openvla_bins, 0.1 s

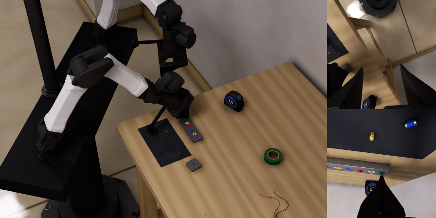R 83 28 2015, 67 22 70, -46 -62 64, 0. L -8 -150 2028, 6 69 72, -8 -71 70, 75. Camera 1497, -3 -69 -72

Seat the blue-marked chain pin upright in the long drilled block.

127 128 127 128 128 128 0 128 128 128 128 128 128 255
